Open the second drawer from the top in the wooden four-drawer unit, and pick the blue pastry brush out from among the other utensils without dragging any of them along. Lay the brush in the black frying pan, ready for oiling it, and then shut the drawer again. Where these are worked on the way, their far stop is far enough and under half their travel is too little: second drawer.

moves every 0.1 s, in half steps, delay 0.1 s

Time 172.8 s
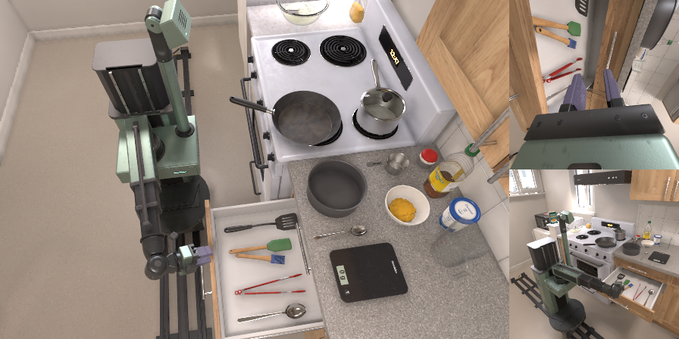C559 R463806339584541536526412539031e414786346

R544546515477480524500
R543544513478480522500
R541542512478482522500
R543540513476482521500
R543538513476480521500
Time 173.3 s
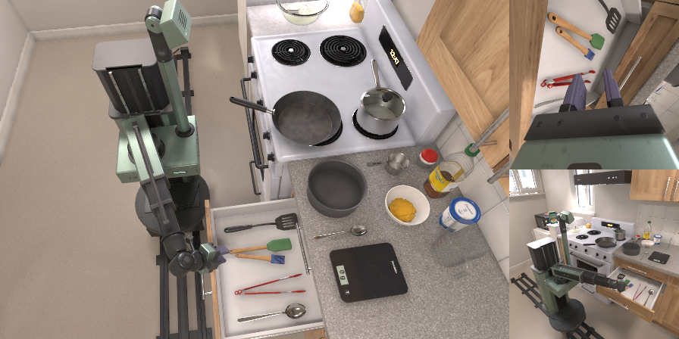C559 R475818343565566538534430563031e432786347

R541538512477480524500
R541536512477482524500
R541532512478482522500
R542528510478480522500
R542526510476480521500
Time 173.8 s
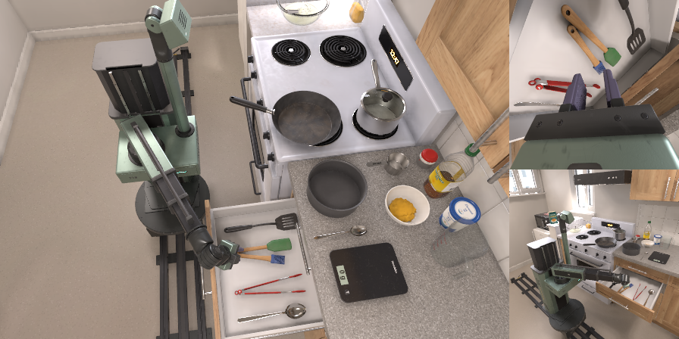C559 R489828347539587530532456584031e455786353

R541524512476482521500
R541520512478482522500
R544516511478480522500
R543514508476480521500
R540510509477482520500
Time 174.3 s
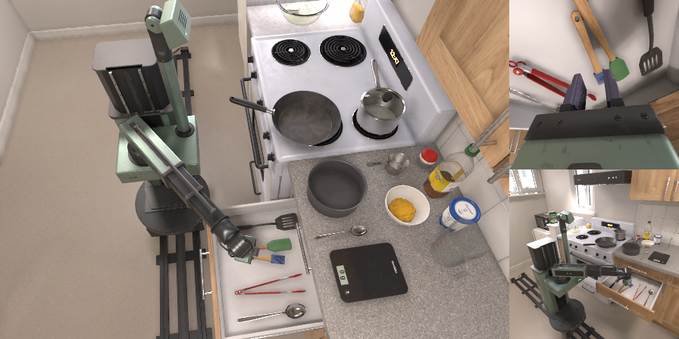C559 R499833349517597516523480595031e472786359

R536506509481484520500
R532504507485486517500
R524502505487490512500
R516500504490492506500
R508500502496496504500
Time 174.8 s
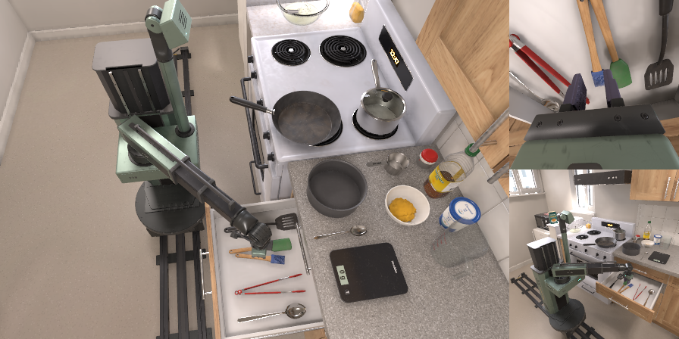C559 R508835351501600501511499599031e488786366

hold
R500500500
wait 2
R500508500e498508499
R500524500e500524500
R500540500e500538500
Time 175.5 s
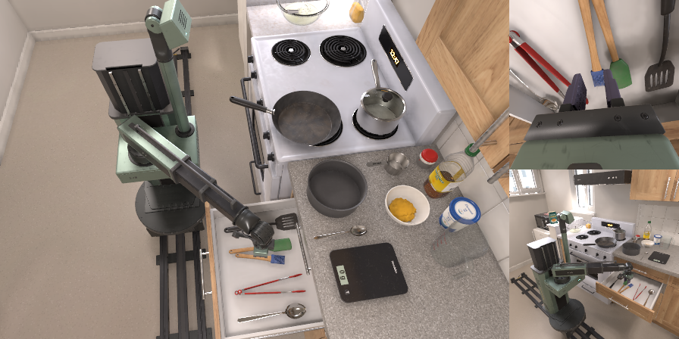C559 R509835351500600500510500599031e490787367

R500550500e500544500
R500558500e500544500
R500556500e500542500
R500556500e500542500
R500556500e500542500
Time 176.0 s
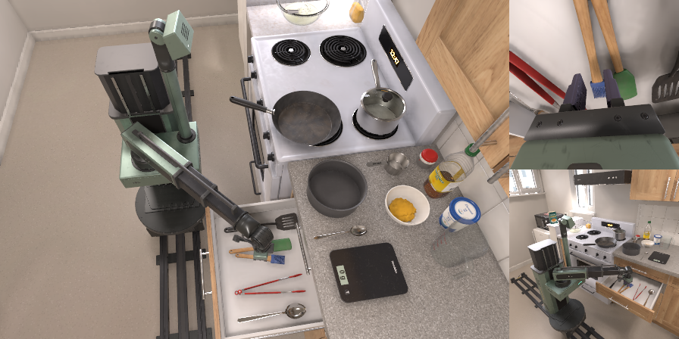C559 R509847351500600500510500599031e490798367

R500554500e500542500
R500548500e500542500
R500534500e500534500
hold
hold
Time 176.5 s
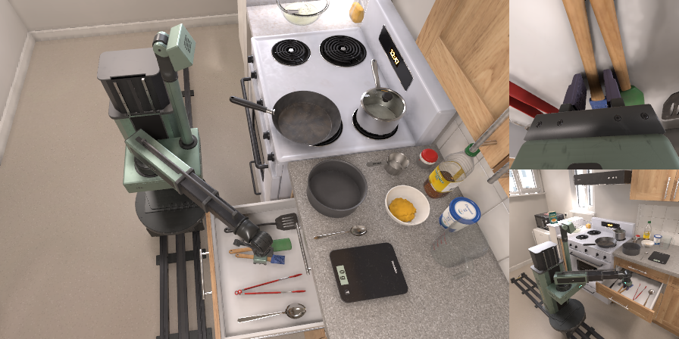C559 R509859351500600500510500599031e490810367

R500498500500500500469
hold
hold
hold
hold
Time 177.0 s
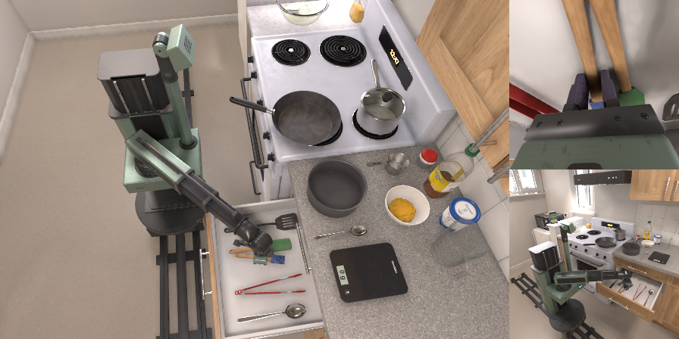C559 R509859351500600500510500599021e490810367

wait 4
R500496500
R500490500e500490500
R500482500e500482500
R500476500e500476500
R500470500e500470500
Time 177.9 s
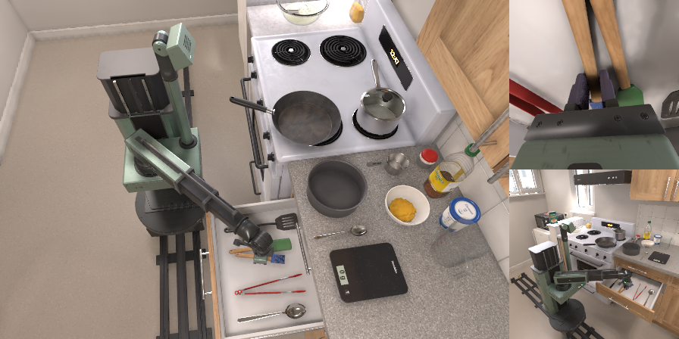C559 R509857351500600500510500599021e490808367

R500464500e500464500
R500458500e500460500
R500452500e500458500
R500448500e500458500
R500444500e500458500
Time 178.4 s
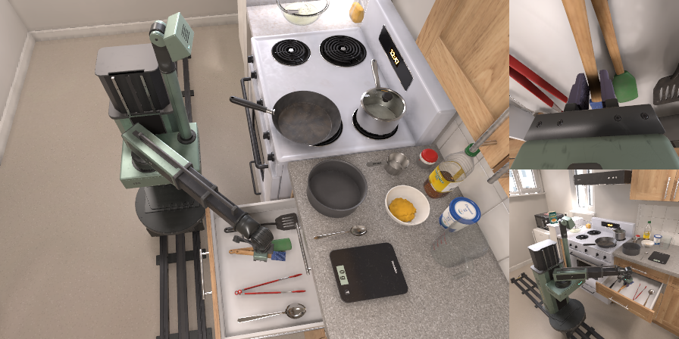C559 R509846351500600500510500599021e490798367

R500444500e500458500
R500444500e500458500
R500442500e500458500
R500444500e500458500
R500444500e500458500
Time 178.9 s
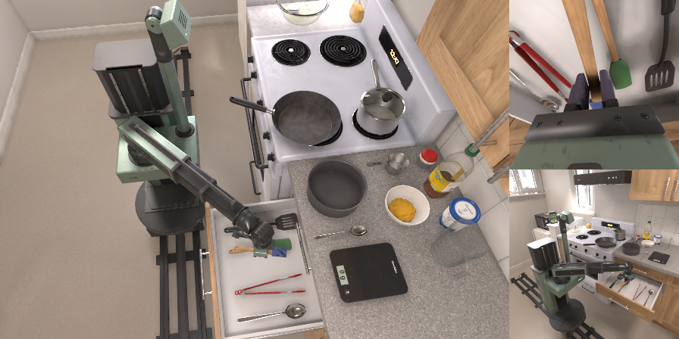C559 R509834351500600500510500599021e490785367

R500444500e500458500
R500444500e500458500
R500444500e500458500
R500444500e500458500
R500444500e497458501
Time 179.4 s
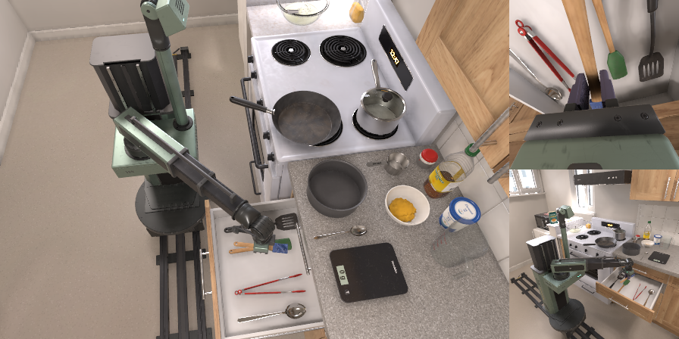C559 R509821351500600500510500599021e490773367

R500442500e500458500
R500442500e500458500
R500446500e499458502
R500444500e499458502
R500444500e497458501
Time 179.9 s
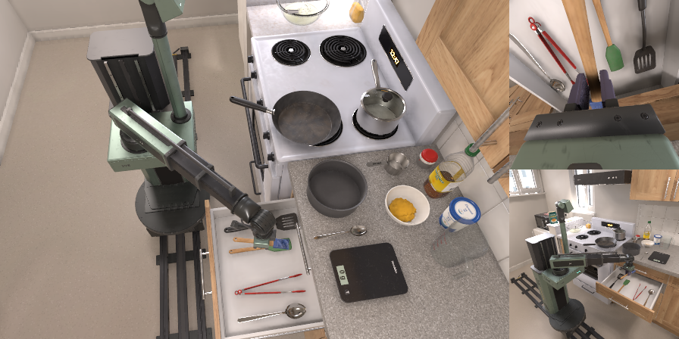C559 R509809351500600500510500599021e490760367

R500444500e498458499
R500442500e497458501
R500442500e499458502
R500444500e499458502
R500444500e499458502
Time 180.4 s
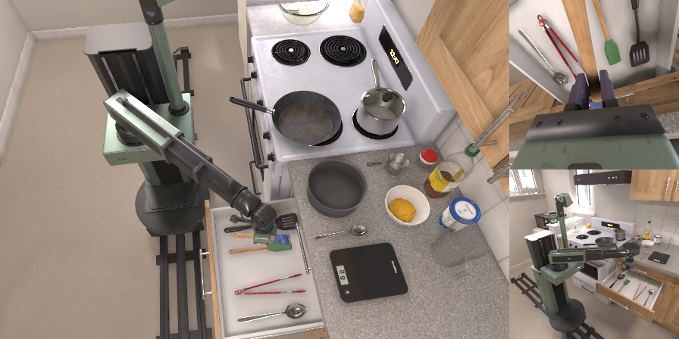C559 R509796351500600500510500599021e490748367

R500444500e497458501
R500444500e497458501
R500442500e497458501
R500442500e499458502
R500444500e499458502
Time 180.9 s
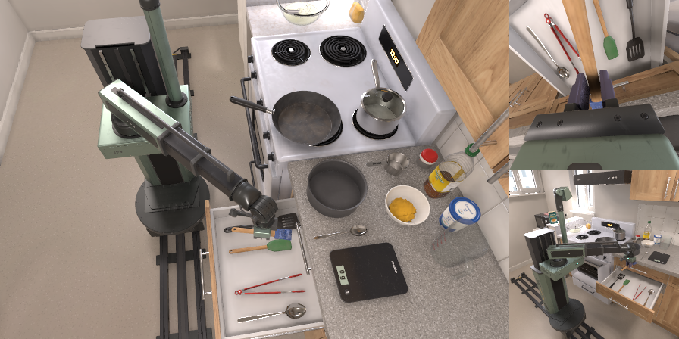C559 R509784351500600500510500599021e490735367

R500444500e499458502
R500444500e497458501
R500444500e497458501
R500444500e497458501
R500446500e499458502
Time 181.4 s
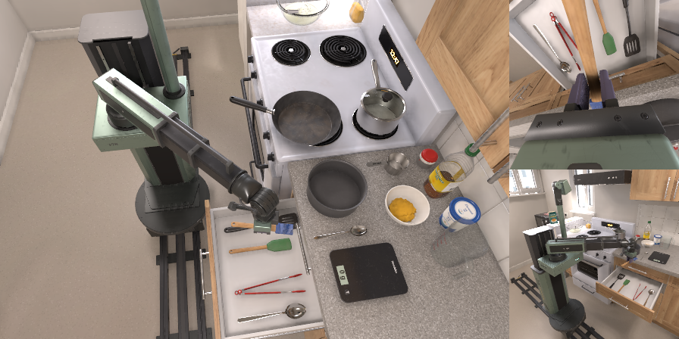C559 R509770351500600500510500599021e490720367

R500452500e499458502
R500460500e499460502
R500470500e497472501
R500482500e497482501
R500490500e497490501
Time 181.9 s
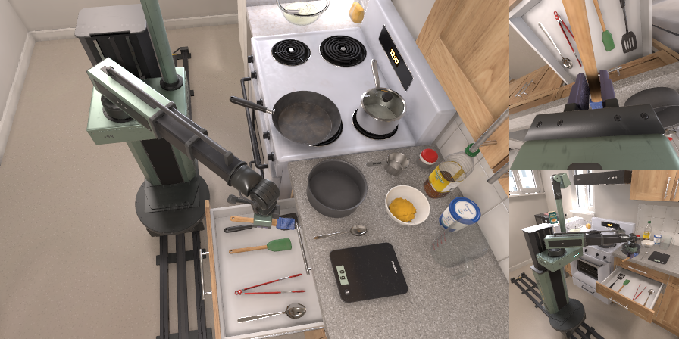C559 R509760351500600500510500599021e490712367

hold
hold
hold
R509500522
R520500550
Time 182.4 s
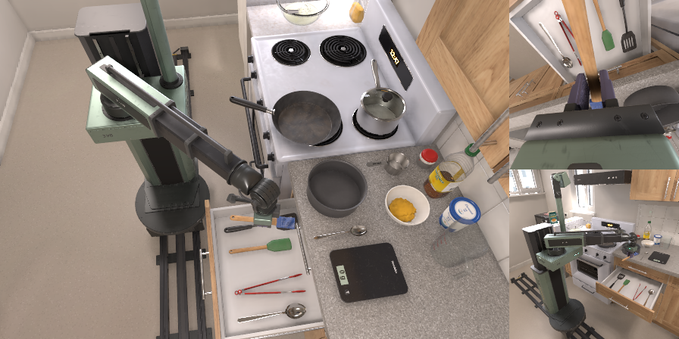C559 R509759352500600500510500599021e490710367

R528500573
R535500587
R538500598501500498500
R539500600
R537500599
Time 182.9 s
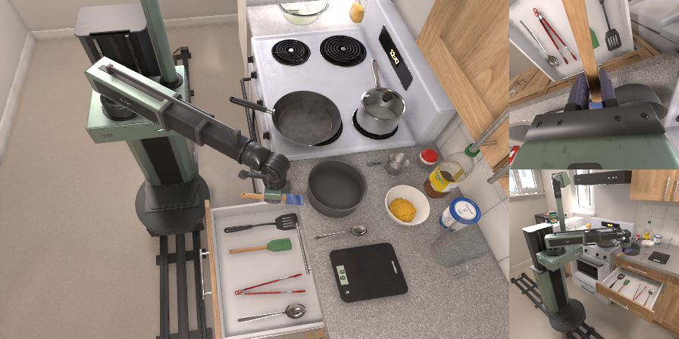C559 R518759375500600500510500599021e496710386

R539500600
R541500601
R539500600
R539500600
R539500600
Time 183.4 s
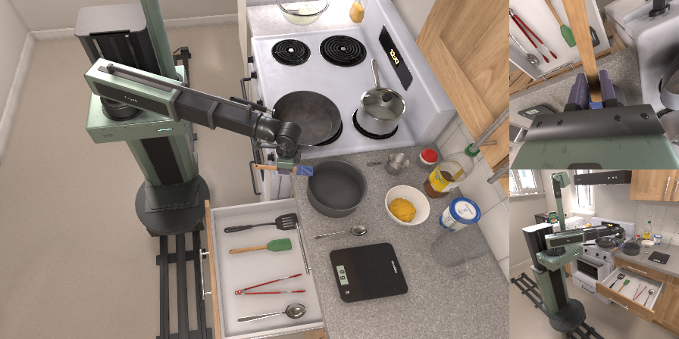C559 R529759403500600500510500599021e505710409

R539500600
R539500600
R539500600
R539500600
R541500601
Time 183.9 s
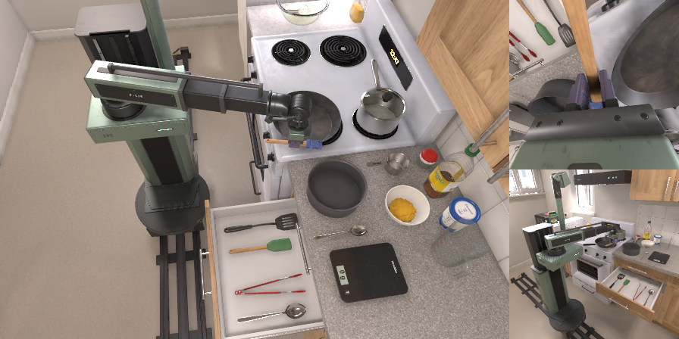C559 R540759431500600500510500599021e514710433

R542500599
R540500599
R536500597
R533500586
R529500571
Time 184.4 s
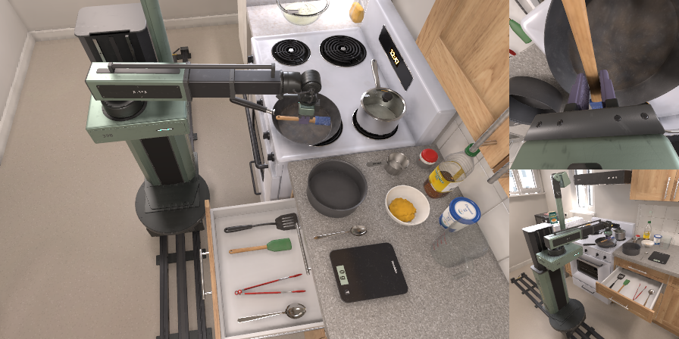C559 R551759460500600500510500599021e526710460

R522500554
R516500539
R509500518
hold
hold
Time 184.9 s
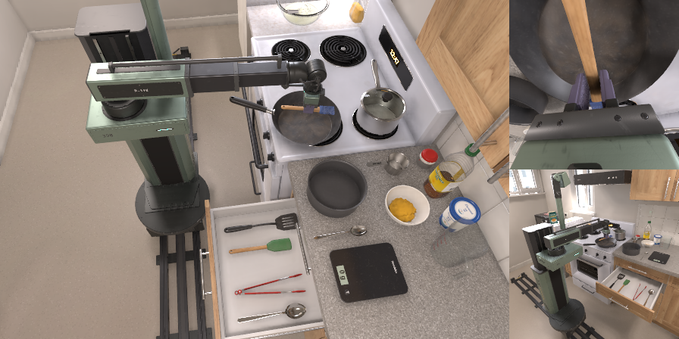C559 R555759469500600500510500599021e530710467

hold
R500508500e499510502
R500524500e499524502
R500542500e499538502
R500552500e499544502
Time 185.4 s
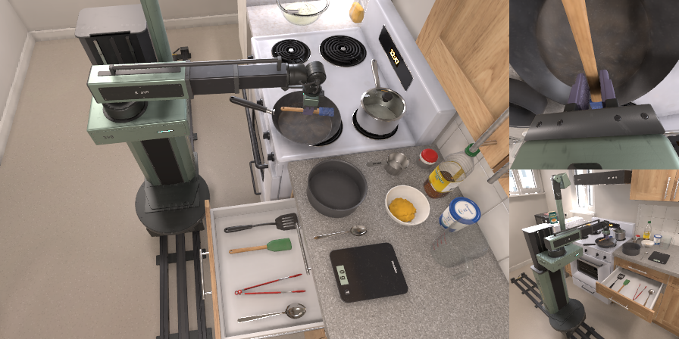C559 R555763469500600500510500599021e530713467

R500556500e499544502
R500554500e499542502
R500556500e499542502
R500552500e499542502
R500540500e499540502
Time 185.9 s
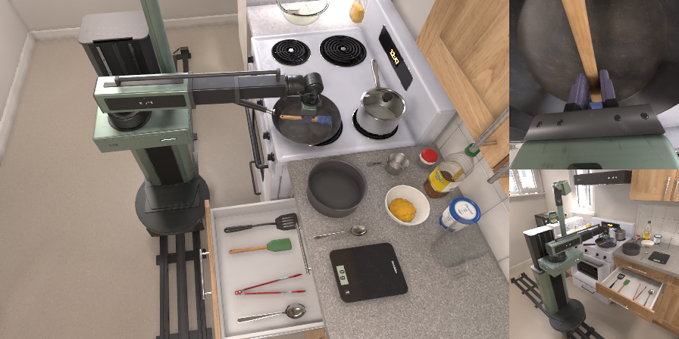C559 R555777469500600500510500599021e530728467

hold
hold
hold
R500500500
hold
R500500500500500500517
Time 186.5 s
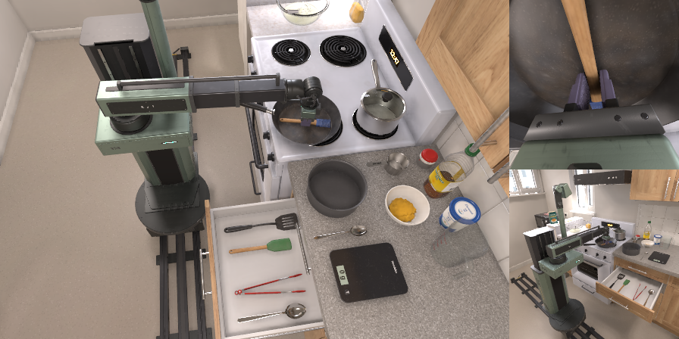C559 R555779469500600500510500599021e530730467

hold
hold
hold
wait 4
R500496500
R500484500e500484500
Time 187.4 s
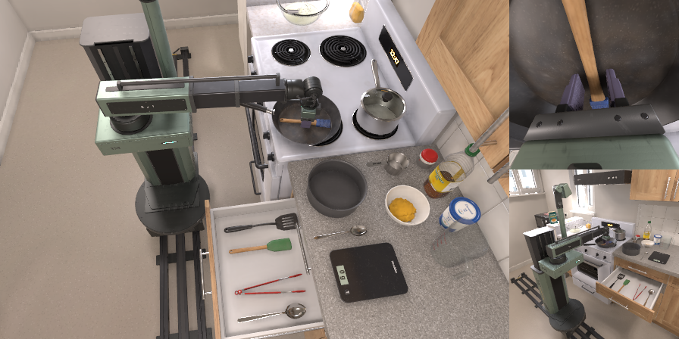C559 R555779469500600500510500599038e530730467

R500466500e500468500
R500452500e500458500
R500448500e499456502
R500450500e499458502
R500456500e500458500
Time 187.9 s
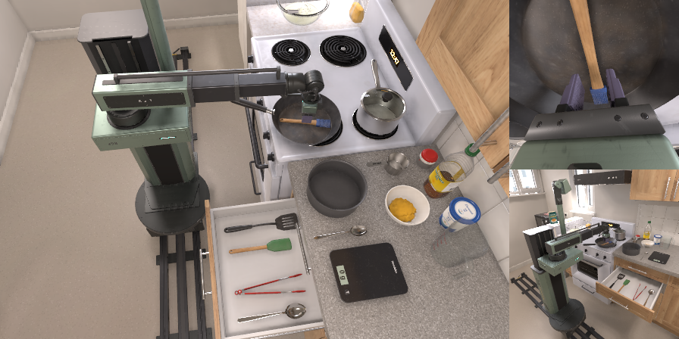C559 R555769469500600500510500599038e530719467

R500472500e500472500
hold
hold
R485502481499498497500
R466500461499498493500
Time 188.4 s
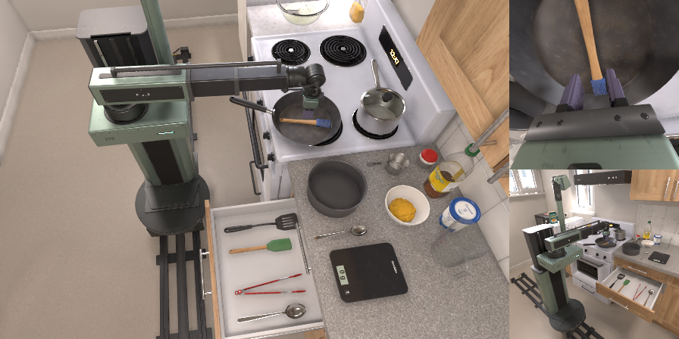C559 R555764469500600500510500599038e530715467

R450500443500498491500
R441500430501496489500
R436498423500496487500
R433496419500496487500
R433496419500496487500
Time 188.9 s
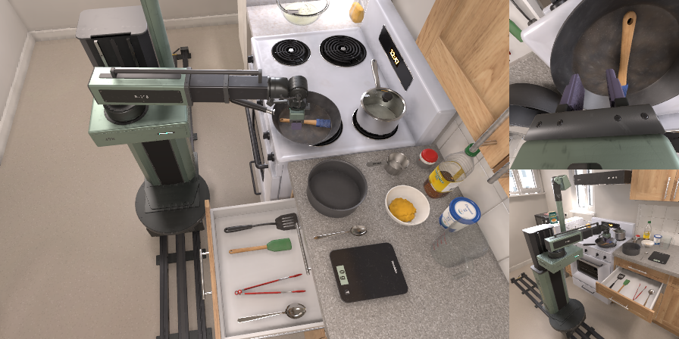C559 R541764453510600500507499600038e512716453

R433496419500496487500
R435496420499498488500
R435496420499498488500
R433496419500496487500
R432494421498496486500
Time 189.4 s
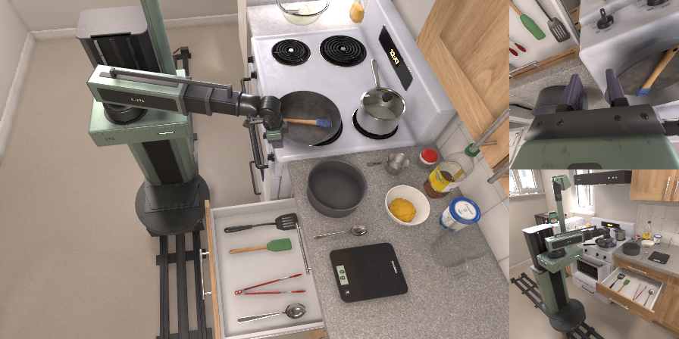C559 R523763430522597502504498600038e487715435

R434494422497496487500
R433494419499496488500
R433494419500496487500
R435494420500498487500
R435492420499498488500
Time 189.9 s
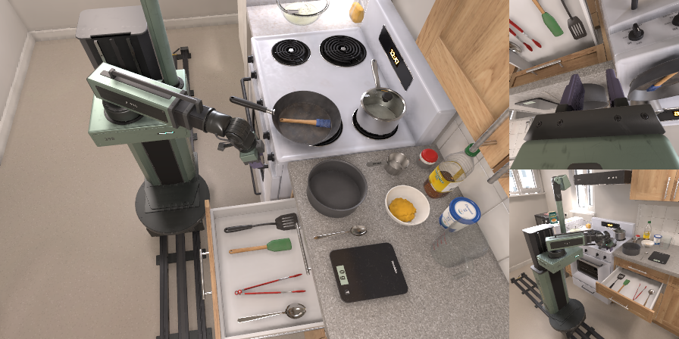C559 R503761408535594503499497600038e464715418

R435492420499496488500
R433490419499496488500
R433490419499498488500
R434490417499498488500
R436490418500496487500
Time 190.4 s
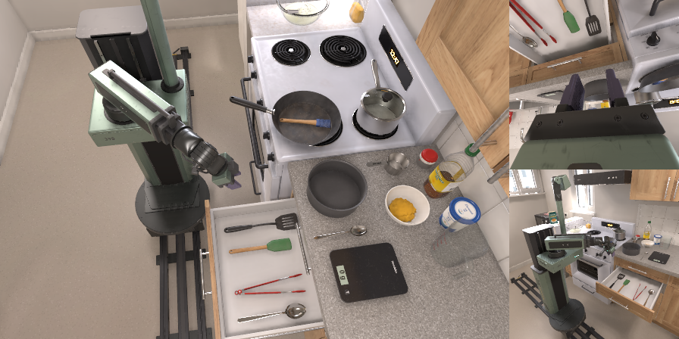C559 R485758386546589504495497600038e444715401

R435490420500496487500
R435490420499496488500
R436490418499496488500
R434488417500496487500
R433488419500498487500
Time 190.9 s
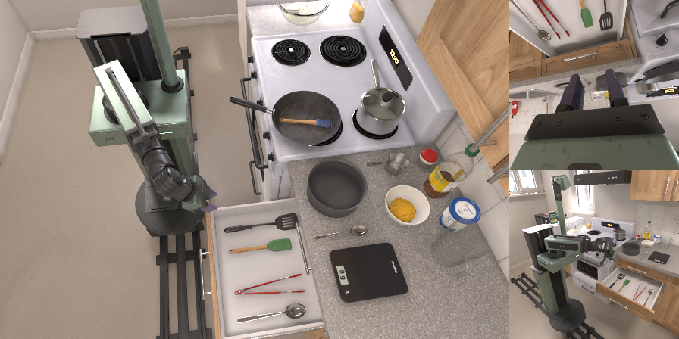C559 R466755364557582506491499600038e426715382

R435488420501498489500
R436488418501496489500
R438488419500496487500
R444488429499496488500
R454490441500498491500
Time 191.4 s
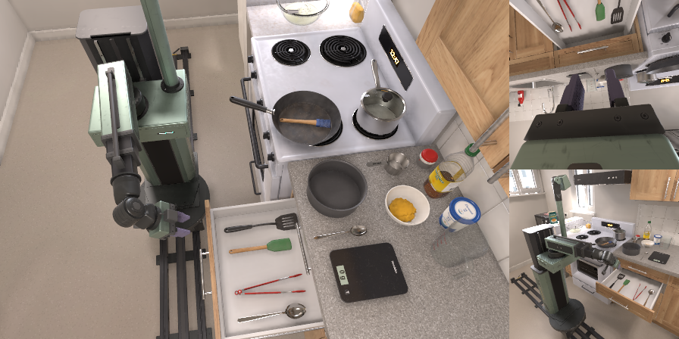C559 R446751340568573509487500599038e405716358

R466490456501498494500
R475494470
R488498483501500498500
hold
R500500500
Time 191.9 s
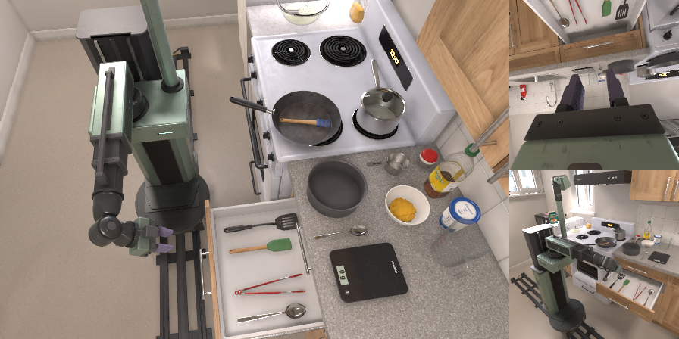C559 R438750331571570510486500599038e400715351

hold
hold
R500504500
R500510500
R500516500e500516500
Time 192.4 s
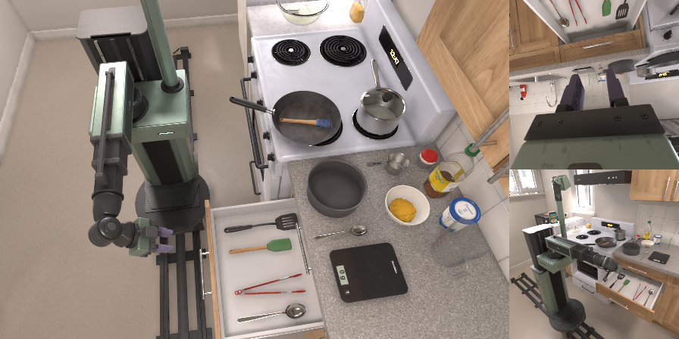C559 R438750331571570510486500599038e400716351

R500522500e500522500
R500530500e500528500
R500536500e500536500
R500540500e502540501
R500546500e502540501
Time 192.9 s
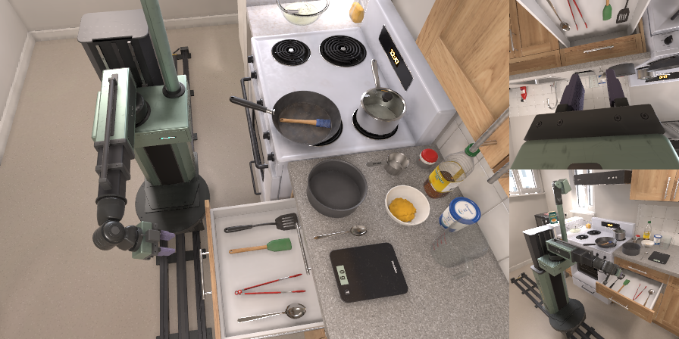C559 R438758331571570510486500599038e400723351

R500552500e504542500
R500554500e504542500
R500552500e502542501
R500552500e502542501
R500552500e502542501
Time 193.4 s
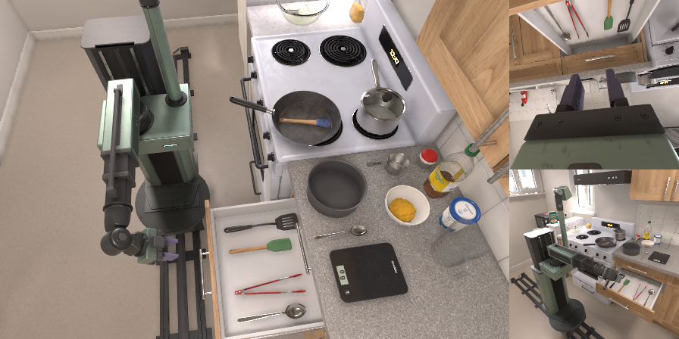C559 R438771331569571510486500599038e400735351

R500550500e502542501
R500552500e502542501
R500552500e502542501
R500550500e502542501
R500550500e502542501
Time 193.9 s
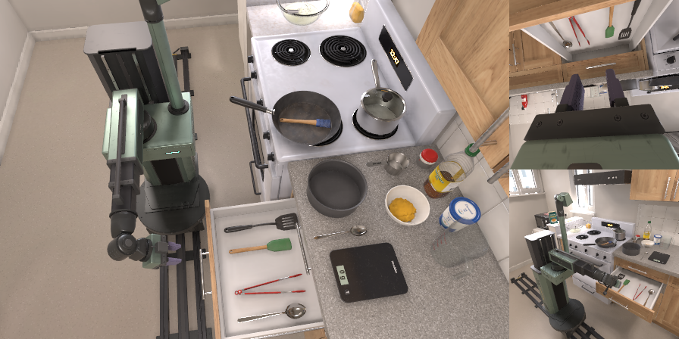C559 R438785331569571510486500599038e401750351

R500552500e502542501
R500552500e502542501
R500552500e502542501
R500550500e500542500
R500550500e500542500
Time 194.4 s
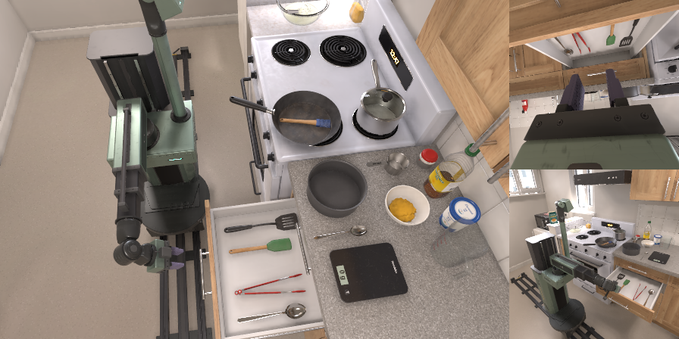C559 R438796331569571510486500599038e401760351

R500552500e502542501
R500552500e502542501
R500552500e502542501
R500550500e500542500
R500550500e500542500
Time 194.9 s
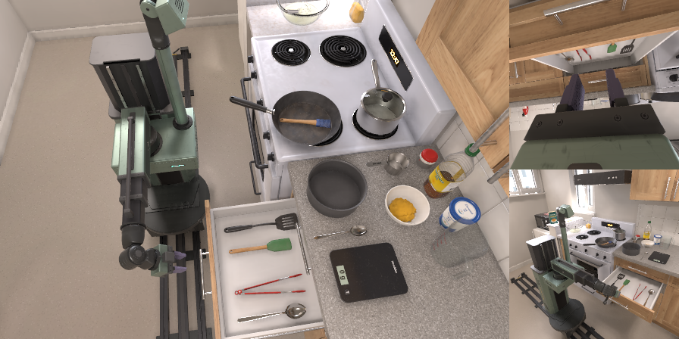C559 R438809331569571510486500599038e401772351

R500550500e500542500
R500552500e502542501
R500552500e502542501
R500552500e502542501
R500550500e500542500
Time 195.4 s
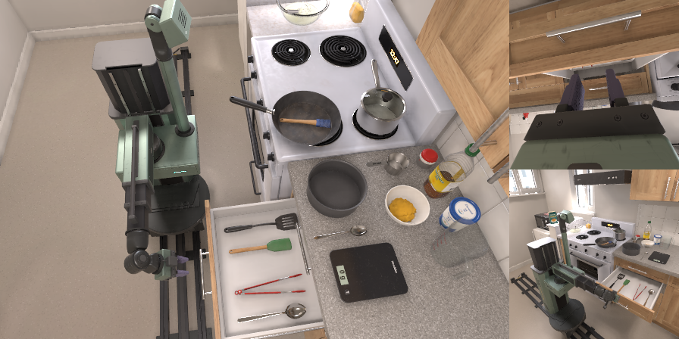C559 R438822331569571510486500599038e401787351

R500550500e500542500
R500550500e500542500
R500550500e500542500
R500550500e500542500
R500550500e500542500
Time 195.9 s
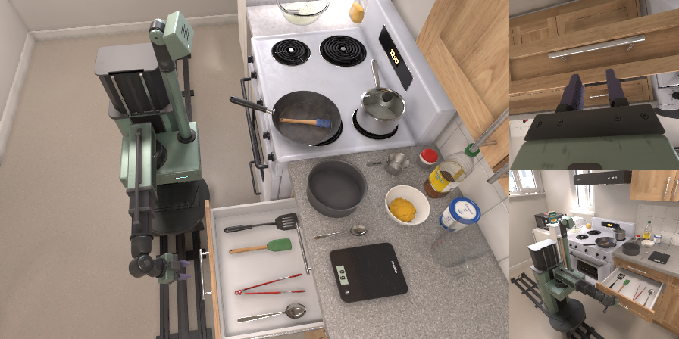C559 R438833331570571510486500599038e401797351

R500550500e500542500
R500548500e500542500
R500544500e497542501
R500536500e496540500
R500528500e497530501
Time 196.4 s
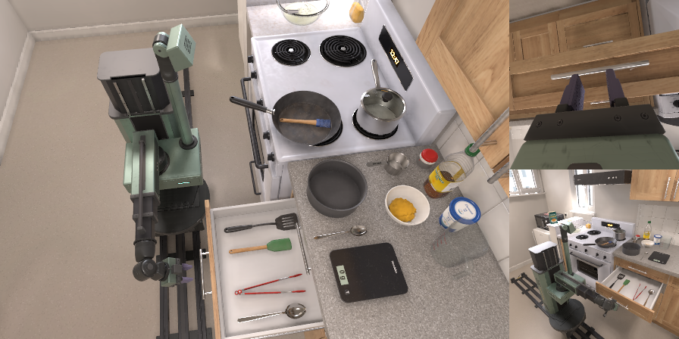C559 R438845331570570510486500599038e400810351

R498520499e500520500
R498512499e500510500
hold
hold
R518500505
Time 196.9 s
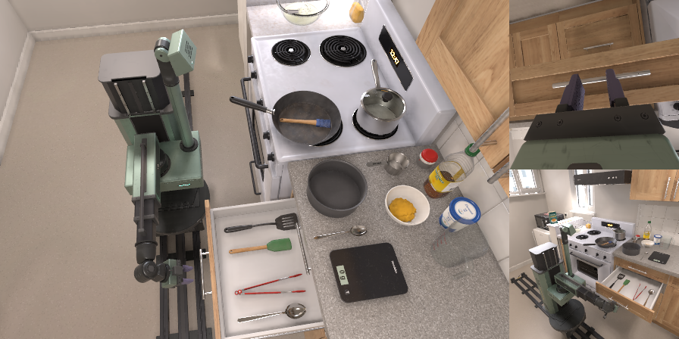C559 R438849331571570510486500599038e400815351

R537500507
R544500506
R544500506
R554500509
R564500510
